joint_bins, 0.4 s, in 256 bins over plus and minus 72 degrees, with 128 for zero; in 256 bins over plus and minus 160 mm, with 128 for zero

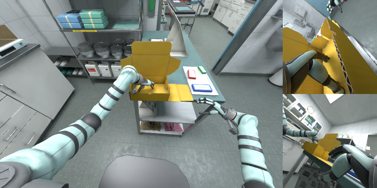R joints 13 28 18 84 145 -94 -39, 455 -286 871, 21 82 -54, 45 41 79, 62, tips 13 2 104, 18 77 105, 3 77 105. L joints 48 13 -20 89 67 -95 -3, 564 31 871, 20 7 -98, -41 91 -2, 81, tips 11 12 103, 17 -89 104, 2 -88 105. Torso joints 227. Base. Camera 145 7 1345, 62 8 -78, 11 -99 -2

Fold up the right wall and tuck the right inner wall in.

128 120 131 112 129 110 93 199 128 128 128 128 128 128 128 128 128 128 128 128 128 128 128 128 255 129 128 128 129 127 128 129 127 128 128 128 128 128
